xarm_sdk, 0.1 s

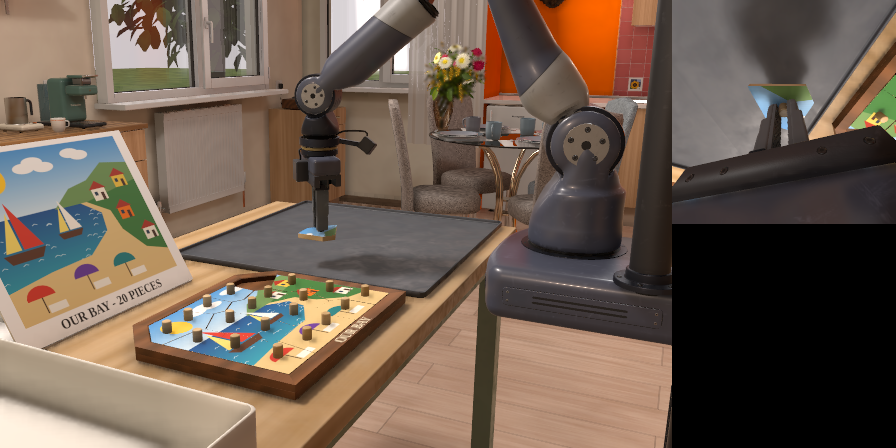R 478 95 83, 0 -1 -100, -67 75 0, 11. Base. Camera -79 1138 376, 44 -87 -24, -89 -45 0
arm.set_servo_cartesian([478.0, 94.9, 82.7, -179.7, -0.6, -138.3])
arm.set_gripper_position(85)
base.move(0.0, 0.0, 0.0)

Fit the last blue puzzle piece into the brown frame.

arm.set_servo_cartesian([486.1, 160.9, 82.1, -180.3, -0.6, -139.2])
arm.set_gripper_position(0)
base.move(0.1, -0.2, 0.0)
